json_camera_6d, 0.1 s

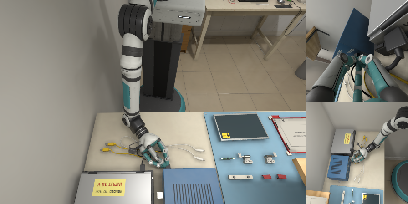R 48 263 639, 60 74 -32, 24 21 95, 6, tips 0 -8 144, 5 0 142, 7 9 146, -3 13 146, -10 -6 146. Base. Camera 1525, 0 -57 -82
{"arm": {"position": [0.048, 0.263, 0.639], "rotation": [-0.766, 0.641, 0.046, 0.237, 0.215, 0.948], "gripper": 0.006, "thumb": [0.000, -0.008, 0.144], "index": [0.005, 0.000, 0.142], "middle": [0.007, 0.009, 0.146], "ring": [-0.003, 0.013, 0.146], "little": [-0.010, -0.006, 0.146]}, "base": [0.000, 0.000, 0.000]}

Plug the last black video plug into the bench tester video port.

{"arm": {"position": [0.048, 0.272, 0.631], "rotation": [-0.772, 0.634, 0.043, 0.236, 0.224, 0.946], "gripper": 0.000, "thumb": [0.000, 0.001, 0.138], "index": [-0.005, 0.002, 0.135], "middle": [-0.003, -0.005, 0.135], "ring": [0.005, -0.006, 0.134], "little": [0.008, 0.003, 0.134]}, "base": [0.000, 0.000, 0.000]}
